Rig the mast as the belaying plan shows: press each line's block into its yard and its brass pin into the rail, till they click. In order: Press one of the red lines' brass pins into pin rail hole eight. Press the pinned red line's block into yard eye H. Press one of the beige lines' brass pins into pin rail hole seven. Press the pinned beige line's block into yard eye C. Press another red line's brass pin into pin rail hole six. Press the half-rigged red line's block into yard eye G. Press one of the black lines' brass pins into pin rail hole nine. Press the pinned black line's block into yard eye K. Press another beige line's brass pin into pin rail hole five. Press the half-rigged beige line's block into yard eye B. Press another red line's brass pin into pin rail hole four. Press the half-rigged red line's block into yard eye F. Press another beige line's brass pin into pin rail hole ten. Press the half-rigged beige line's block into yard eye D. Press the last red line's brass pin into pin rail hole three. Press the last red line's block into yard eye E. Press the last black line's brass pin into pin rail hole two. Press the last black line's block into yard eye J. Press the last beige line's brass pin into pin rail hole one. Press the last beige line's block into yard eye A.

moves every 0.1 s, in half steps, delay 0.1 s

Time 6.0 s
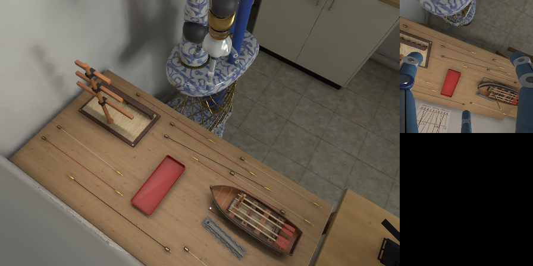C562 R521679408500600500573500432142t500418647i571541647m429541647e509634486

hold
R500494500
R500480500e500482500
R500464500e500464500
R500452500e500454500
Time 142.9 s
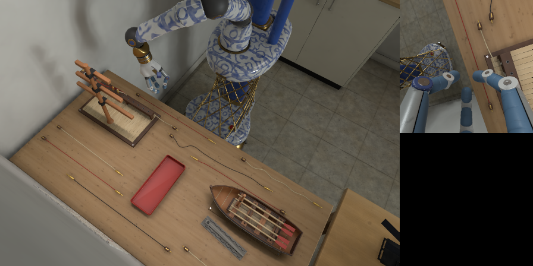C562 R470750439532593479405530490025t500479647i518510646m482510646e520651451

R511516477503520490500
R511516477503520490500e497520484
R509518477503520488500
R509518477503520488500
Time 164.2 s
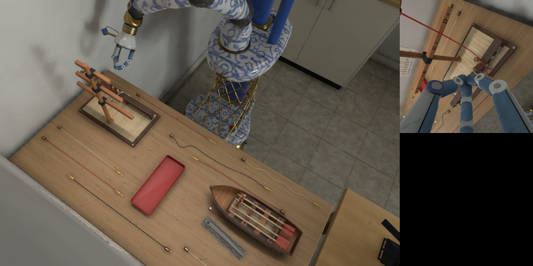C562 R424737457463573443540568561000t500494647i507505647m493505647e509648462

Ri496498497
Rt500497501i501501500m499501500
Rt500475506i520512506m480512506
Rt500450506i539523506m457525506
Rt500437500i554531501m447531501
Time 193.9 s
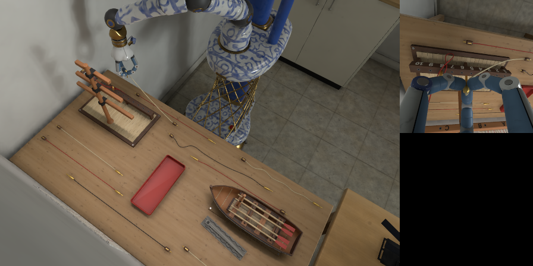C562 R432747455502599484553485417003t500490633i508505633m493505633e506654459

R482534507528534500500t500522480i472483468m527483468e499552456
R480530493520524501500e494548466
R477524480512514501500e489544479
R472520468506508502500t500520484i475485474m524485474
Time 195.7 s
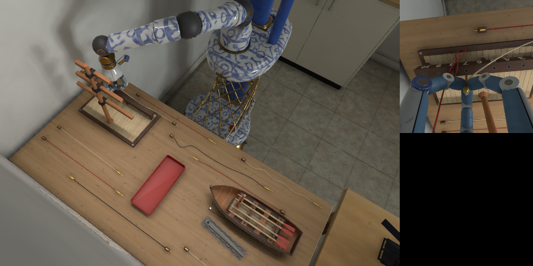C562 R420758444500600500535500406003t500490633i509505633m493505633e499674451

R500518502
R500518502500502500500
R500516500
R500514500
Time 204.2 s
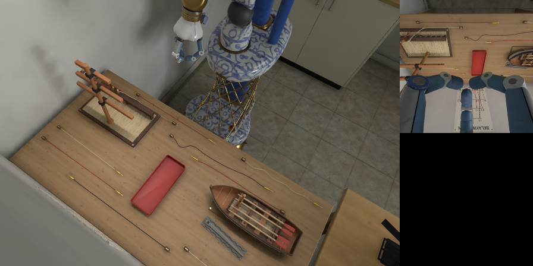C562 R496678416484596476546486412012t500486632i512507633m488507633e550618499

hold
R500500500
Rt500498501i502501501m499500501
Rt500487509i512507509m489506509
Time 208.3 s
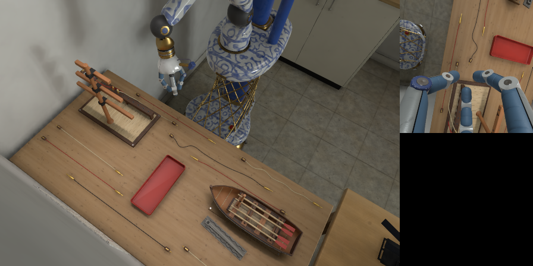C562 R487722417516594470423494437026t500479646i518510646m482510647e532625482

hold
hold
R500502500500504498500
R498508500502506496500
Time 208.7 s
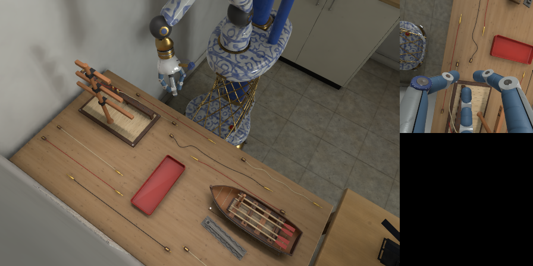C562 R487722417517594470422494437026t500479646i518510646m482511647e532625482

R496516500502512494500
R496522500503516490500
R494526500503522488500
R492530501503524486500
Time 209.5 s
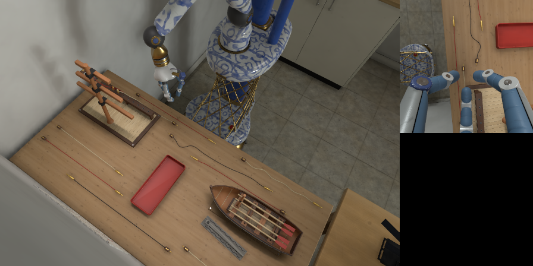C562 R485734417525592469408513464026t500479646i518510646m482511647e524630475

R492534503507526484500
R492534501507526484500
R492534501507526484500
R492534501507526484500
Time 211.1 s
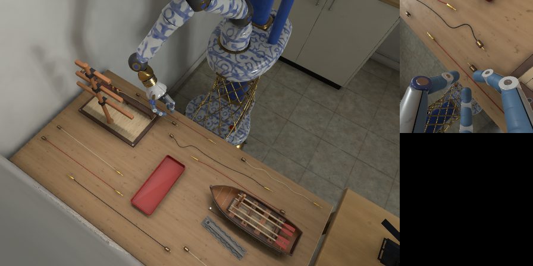C562 R479762418545584468426555540026t500479646i518510646m482511647e505653461

R496518502505512492500
R498512500504508494500
R500506500502504498500
R500502500502502500500
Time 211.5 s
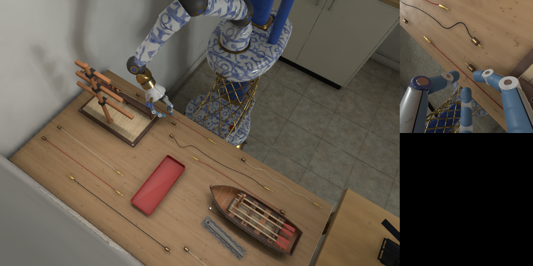C562 R479765418547583468432556546026t500479646i518510646m482511647e503656460

hold
R500498500
R500500500
R504510500
R508522497500502500500
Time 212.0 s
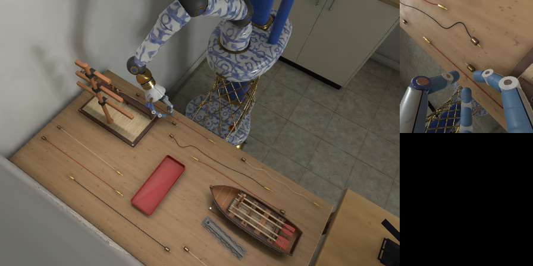C562 R479765418546583468432556547026t500479646i518510646m482511647e503656460

R514536495500504500500
R518548493498506500500
R521548489
R521542489500502500500
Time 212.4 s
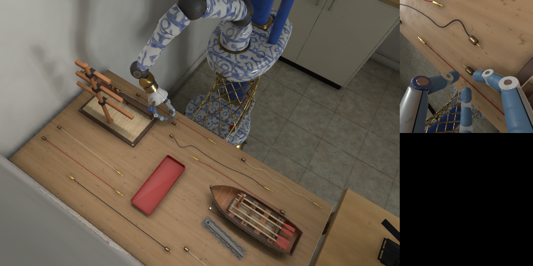C562 R482774417546582467433557548026t500479646i518510646m482511647e501660458

R517530489
R511524491
R506516496
R502510500
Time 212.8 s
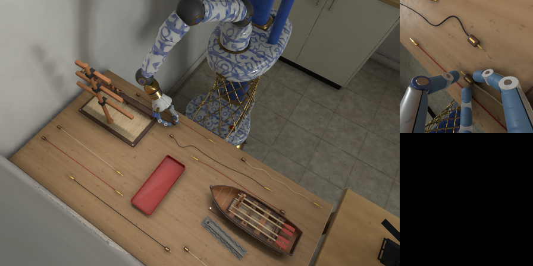C562 R485780415546582467433557549026t500479646i518510646m482510646e501663456

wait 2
Rm499503501
Ri500503501
Rt500502500i498502501m501502501
R500508500t500505500i497500501m503500501
R500510500i496500501
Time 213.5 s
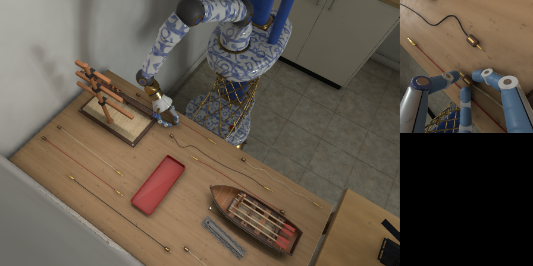C562 R485781415545583466433556549023t500480646i517508646m483508646e501663456

Rt500505500i496500501m503500501
Rt500505500i496501501m504501501
Rt500505500i496501501m504501501
Rt500505500i501503501m499504501
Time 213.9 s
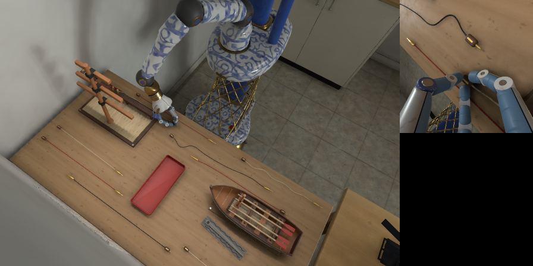C562 R485781415545583466433556549012t500487646i513504646m487504646e500664456

Rt500505500
Rt500504497i493499497m507499497
Rt500504497i490497496m510497496
Rt500502498i491498497m509498497
R502502500t500503499
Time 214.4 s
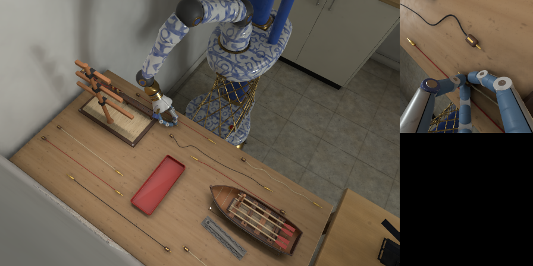C562 R485781415545582466433557549008t500490645i512504645m488504645e500664456

R502496500t500504498i490498496m510498496
R500488500
R500480500t500505497i488496494m512496494
R500470500i486496493m514496493
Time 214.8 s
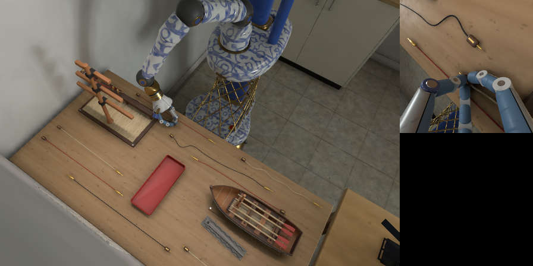C562 R485780415545583467433556549006t500493644i512504646m488504646e501662456

R500462500i485496492m515496492
R500466502t500503499i484495491m516495491
R500474500i483495491m517495491
R500486500t500504498i481495490m518495490
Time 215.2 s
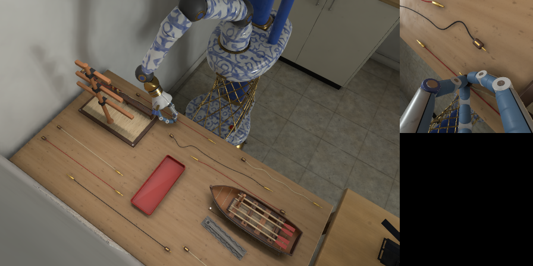C562 R485773415545583466433556549005t500494643i512503646m488504645e503658458

Ri480494489m519494489
Rt500505497i479494488m521494488
hold
Rt500504498i479494487m522494487
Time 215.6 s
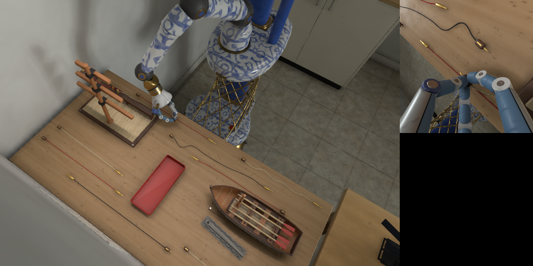C562 R485772415545583467433556549004t500495643i511503645m488503645e504657458

Ri478495487m522495488
Rm521495488
hold
Rt500503499i478496487m522496488
R498502496
R493506490
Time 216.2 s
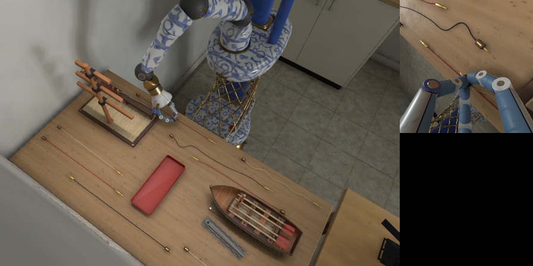C562 R485772414545583467433556549004t500495643i511504645m488504645e503658458

R487514481t500502499
R478522469
R476526466i478496487
R480528471t500501499
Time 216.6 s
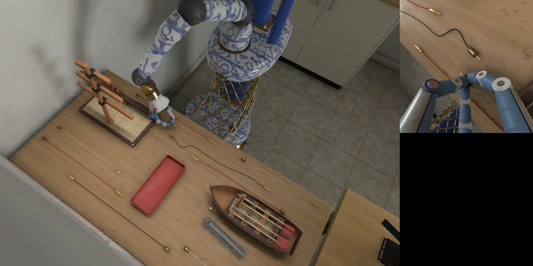C562 R481776409546583467433556549004t500495643i511504645m488504645e501664455

R487524483t500501500
R493518492m523496487
R498510498t500501500i477496487
hold
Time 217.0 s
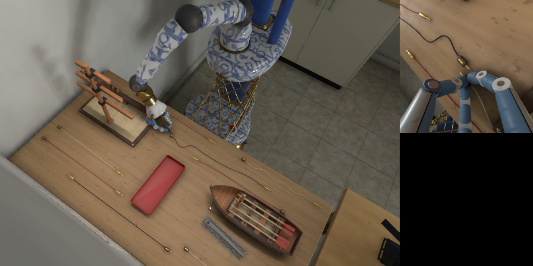C562 R479780406546583467433556549004t500495644i511504645m488504645e500669454

Ri477497487
Rt500499500
Ri477497486
Ri487496493m513496493
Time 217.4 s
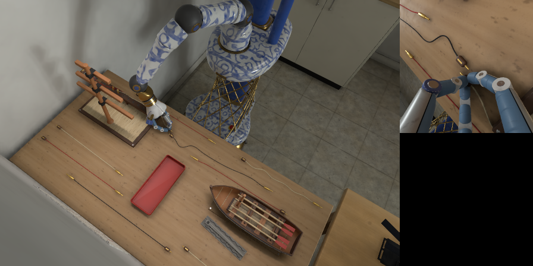C562 R479780406545583467433556549004t500494643i511504645m488504645e500669454

Rt500501500i499500499m501500499
Rt500499500i501501500m499501500
Ri501501500
Rt500497500i501501500m499501500
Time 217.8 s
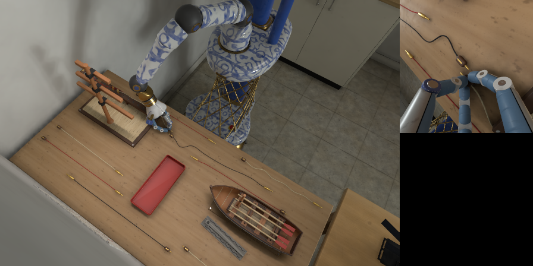C562 R479780406545583467433556549008t500494643i513504646m486504646e500669454

Ri501502500m498502500
Rt500490502i506505500m494505500
Rt500489502i505505500m495505500
Rt500491502i503503500m498504500
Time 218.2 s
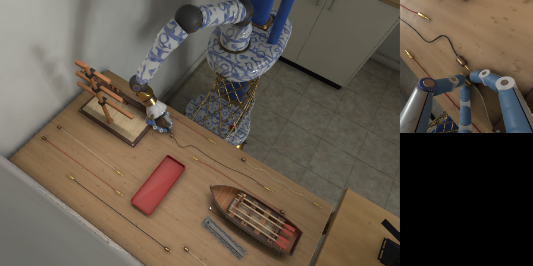C562 R479780407545583467433556549021t500485645i517508646m482508646e500669454

Rt500495502i501502501m500502501
hold
R500502500
R502504500
R502506500
R502508500
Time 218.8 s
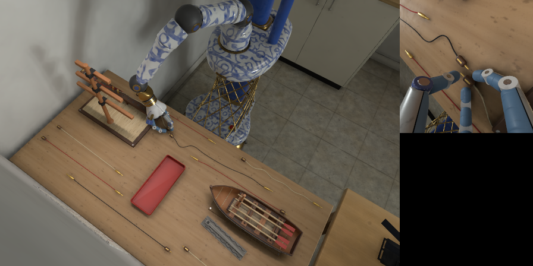C562 R479780407545583467433556549025t500479647i518509646m482509646e499669454

Rm500502501
Ri500503501
Ri500504501m499504501
hold
Rt500506500i496501501m504500501
R502510500i496500501m504500501
Rt500506500i496500501m504500501
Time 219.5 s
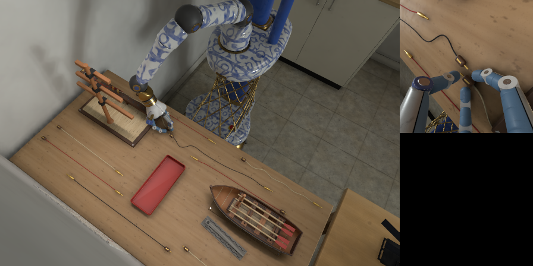C562 R479781407545583466433556549020t500483647i517507646m484507646e499669454

Rt500506500i496500501m504500501
Rt500506500i496501501m504501501
Rt500502499i499503500m501503500
Rt500505497i492499497m507499497
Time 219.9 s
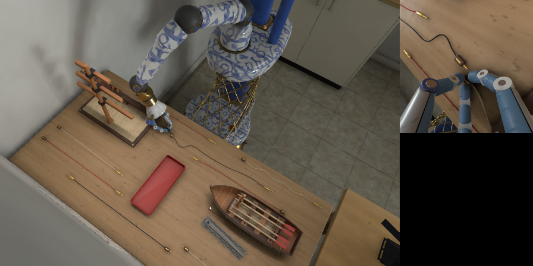C562 R479781407545583466433556549010t500489647i513504647m487504646e499669454

Rt500510494i485495492m514495492
Rt500514492i480492489m519492489
Rt500511494i481493489
hold
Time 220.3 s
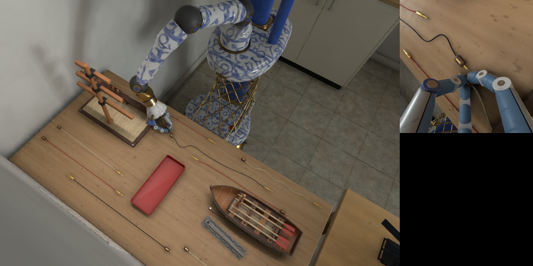C562 R479781407545583466433556549006t500492645i512503645m488503645e499669454

R500500500
R500494500m519494489
R500486500
R500474500
R502466500
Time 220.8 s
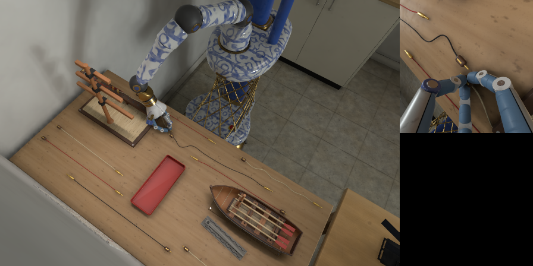C562 R479779407545583467433556549006t500492645i512503645m489504645e500667454

R502464500
R500470500t500509495i481494489
R500478500
hold
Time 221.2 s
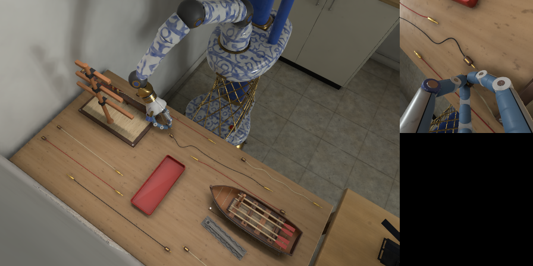C562 R479773407545583466433556549006t500492645i512503645m489504645e502663455

hold
hold
R500506500i480495488m520494488
R500512500
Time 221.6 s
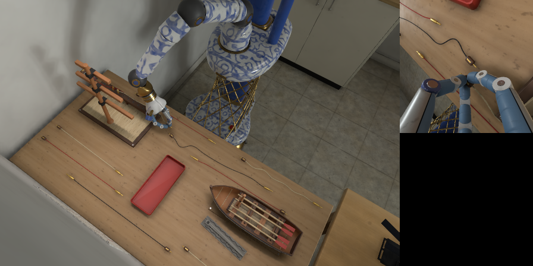C562 R479772407545583467433556549006t500492645i512504645m489504645e502663455

R500522500
R500528500
R500528500
R500522500
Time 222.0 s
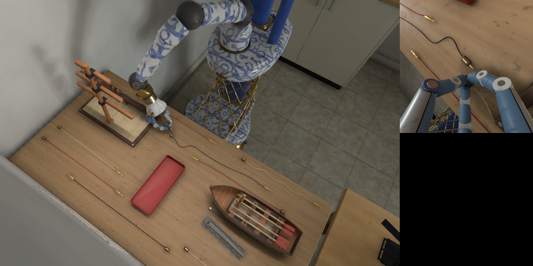C562 R479778407546583467433556549006t500492645i512504645m488504645e500667454

R500516500
R500510500t500508496m520495489
hold
hold
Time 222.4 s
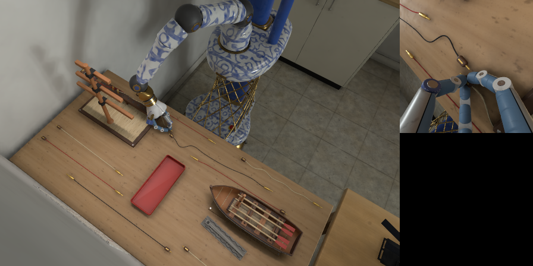C562 R479780406545583467433556549005t500492645i512504645m489504645e499668454

hold
Rt500504498i489498495m511498495
Rt500499500i499500500m501500500
Ri501500500m499500500
Rt500498500i501501499m499501499
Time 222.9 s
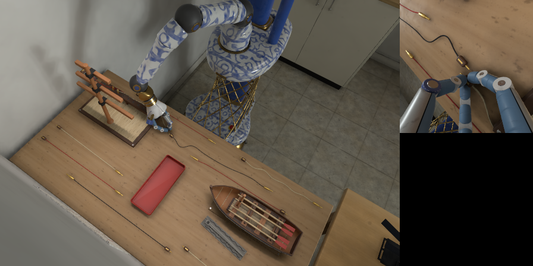C562 R479780406545583467433556549007t500492645i513504646m487504646e499668454

Rt500497500i501501499m499501499
Rt500497500i502502499m498502499
Rt500491501i506505501m494505501
Rt500491501i505505501m495505501
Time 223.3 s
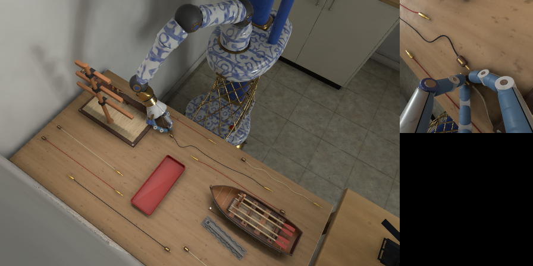C562 R479780406545583467433556549013t500489645i515506645m485506645e499668454

Rt500493501i502504501m498503501
Rt500496501
Rm500501501
hold
hold
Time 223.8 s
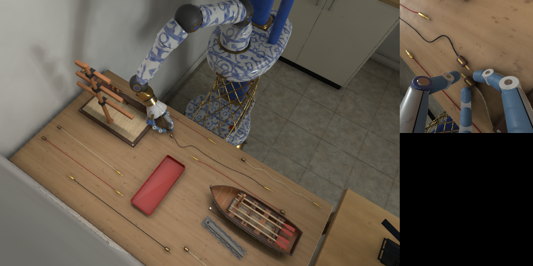C562 R479780407545583467433556549026t500479647i518510646m482510647e499668454

R496494502
R490486507
R485474511
R481466515
R479460517
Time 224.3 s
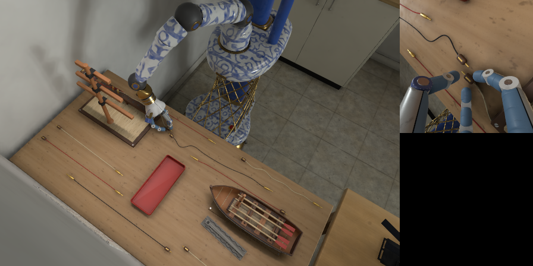C562 R477776408545583467433556549026t500479647i518510646m482510647e499666456

R479460517
R479458515
R479462515
R485472511
